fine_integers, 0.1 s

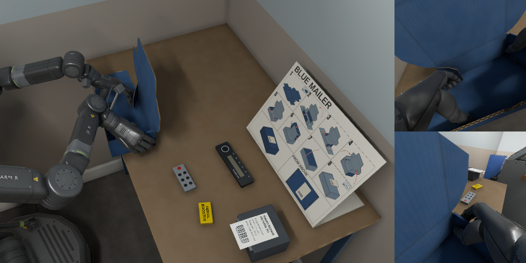R 590 -186 895, 54 -3 -84, 7 -99 8, 3, tips 19 41 123, 21 62 127, 4 56 125, -13 50 121, -28 54 109. L 584 24 886, -7 -23 -97, -97 24 1, 87, tips 15 3 125, 21 -101 124, 4 -97 125, -12 -97 122, -28 -96 107. Base. Camera 243 -923 1941, 38 50 -78, 80 -60 0
59037,-18586,89518,29582,1305,8749,318,1949,4074,12276,2068,6168,12651,445,5617,12529,-1271,5030,12086,-2782,5373,10918,58357,2352,88562,18067,-23120,2091,8679,1455,311,12463,2089,-10064,12443,404,-9672,12522,-1243,-9714,12170,-2762,-9559,10675,0,0,0

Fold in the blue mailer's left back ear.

59025,-18454,89241,29650,1340,8713,0,1558,5688,11568,2033,5061,12324,477,5006,12265,-1240,4869,12014,-2773,5371,10919,58324,1793,88556,18038,-23121,2107,9143,1457,525,12464,2108,-10371,12461,405,-9898,12521,-1243,-9948,12169,-2826,-9856,10532,0,0,1
